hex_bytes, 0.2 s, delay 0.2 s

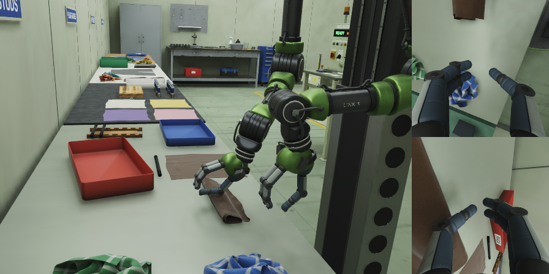R 3 443 969, -83 54 -17, -53 -84 -11, 11, tips 0 -15 146, 12 13 147, -12 14 147. L 188 394 789, -30 95 -6, 93 31 20, 31, tips 0 24 146, 12 -23 146, -12 -23 146. Base. Camera 1316, 1 29 96, 100 -4 0

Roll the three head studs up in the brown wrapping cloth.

80279076F800800800EA4800800800800800800800800800800800800800800800C18800800800800800800800800800800800800
